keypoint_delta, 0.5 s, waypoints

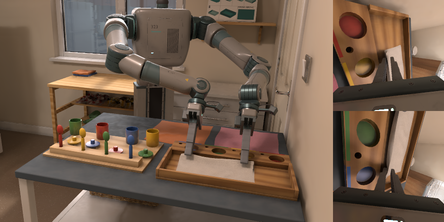R 91 471 996, -17 73 -66, -17 -68 -71, 15. L 273 471 946, -17 73 -66, -18 -68 -71, 15. Base. Camera 505, 1 30 95, 100 -3 0

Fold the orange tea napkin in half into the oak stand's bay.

R508458533 L509458533500501501500501501 B500500500
